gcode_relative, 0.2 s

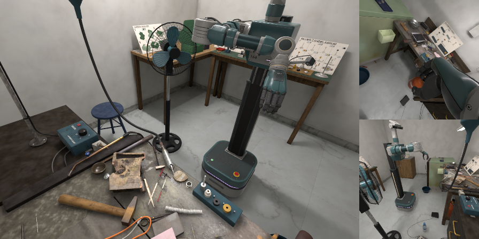R 431 197 1027, 0 0 -100, 93 37 0, 29, tips 15 25 124, 21 69 126, 4 69 125, -12 69 122, -27 72 109. Base. Camera 1129 283 1371, -65 -50 -58, -64 77 5

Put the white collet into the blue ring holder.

G91 G1 X0.0 Y0.2 Z0.0 A0.0 B0.0 C0.0 S29.6
M100 (base) 48.7 0.2 -0.4
